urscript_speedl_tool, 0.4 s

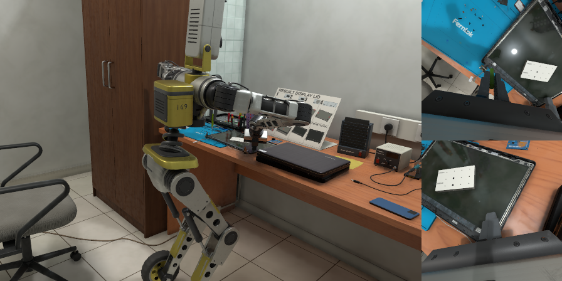R 245 548 1725, 7 78 62, 99 2 -14, 0. L 31 450 1908, -2 100 2, 94 2 -33, 10. Base. Camera 1320, 1 29 96, 100 -4 0

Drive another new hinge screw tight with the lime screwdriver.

speedl(in_tool([0.000, 0.000, 0.000, 0.00, 0.00, 0.00]), a=5) # right
rq_move(255) # right
speedl(in_tool([-0.002, -0.002, 0.000, 0.01, -0.01, -2.26]), a=5) # left
rq_move(255) # left
set_base([0.000, 0.000, 0.000])
